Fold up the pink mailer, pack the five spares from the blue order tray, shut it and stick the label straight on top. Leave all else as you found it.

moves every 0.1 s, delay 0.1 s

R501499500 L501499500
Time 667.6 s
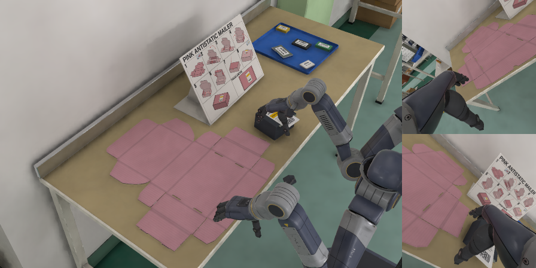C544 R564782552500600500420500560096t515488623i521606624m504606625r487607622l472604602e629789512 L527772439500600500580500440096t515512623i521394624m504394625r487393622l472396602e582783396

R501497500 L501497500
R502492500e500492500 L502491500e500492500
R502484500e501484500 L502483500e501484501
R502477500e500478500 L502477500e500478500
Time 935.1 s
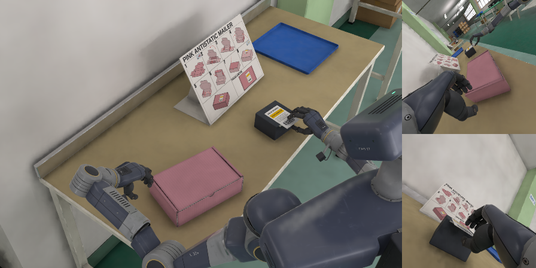C544 R586793569442553562464415539028t515526624i521568625m504569625r488569622l472571610e643773456 L453774472517597519434526430040t515480624i521426625m504425625r488425622l473423610e477754397

R501499498
Rt500502501i500496500m500496500r499495500l500495500
Rt500503501i500495500m500495500
Rt500504500i500495500m500495500r500494500l500495500
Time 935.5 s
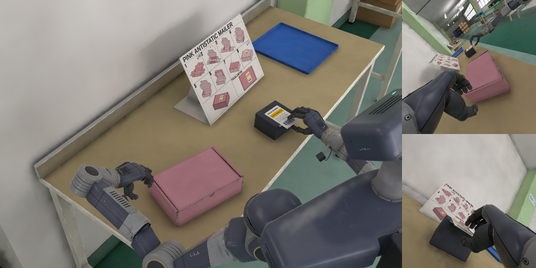C544 R586793569442553562464415539023t515527625i521565625m504566625r487565622l472567610e643773456 L453774472517597519434526430040t515480624i521426625m504425625r488425622l473423610e477754397

Rt500506500i500495500m500495500r500494500l500494499
Rt500505500i500495500m500495500r500494500l500494500
Rt500505500i500494500m500495500r500494500l500494500
Rt500505500i500494500m500495500r500494500l500495500
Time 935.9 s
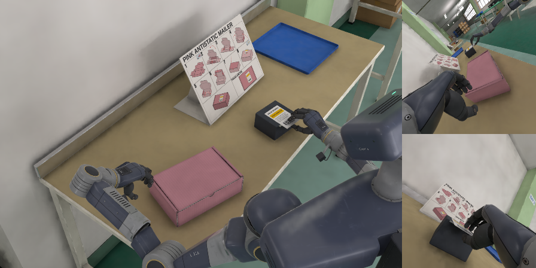C544 R586793569442553562464415539009t515534625i521558626m504559626r487557622l472559610e643773456 L453774472517597519434526430040t515480624i521426625m504425625r488425622l473423610e477754397

Rt500505500i500494500m500495500r500494500l500494500
Rt500505500i500494500m500494500r500495499l500495500
Rt500506500m500494500
Rt500507499i500499499m500498499
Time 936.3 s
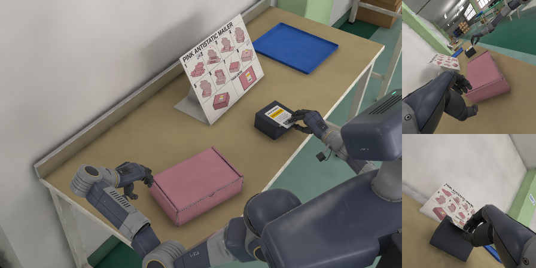C544 R586792569442553562464415539002t515537626i521554627m503554627r487552621l472553609e643773455 L453774471517597519434526430040t515480624i521426625m504425625r488425622l473423610e477754397

Rt500508497i500495498r500495500l501495500
Rt501512495i499492497m501497497
Rt501515494i499489496m501495497r501497499
Rm501496498r501496498
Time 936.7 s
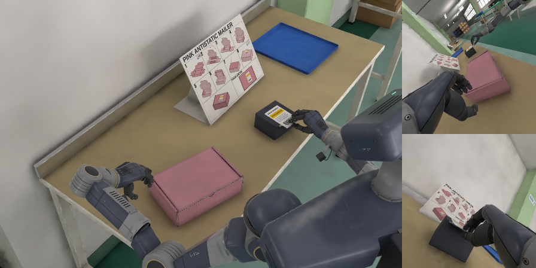C544 R586792569442553562464415538000t515539624i521552626m504553624r487551622l473549610e643773456 L453774472517597519434526430040t515480624i521426625m504425625r488425622l473423610e477754397

Rr501495498
Rm500497499r501496498
hold
Rr501496498
R501501499
R500496500
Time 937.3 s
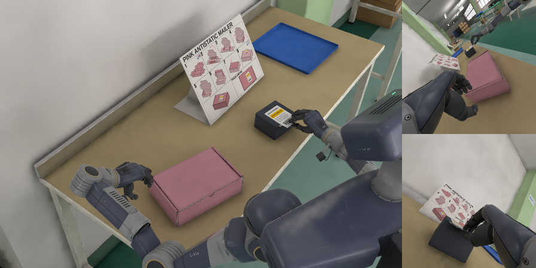C544 R586792569442552562464415538000t515539624i521552626m504553625r487550622l473549609e643773456 L453774472517597519434526430040t515480624i521426625m504425625r488425622l473423610e477754397

R500491500e505499501
R500487500e507498501
R501483500
R503476498t502512496r500499500
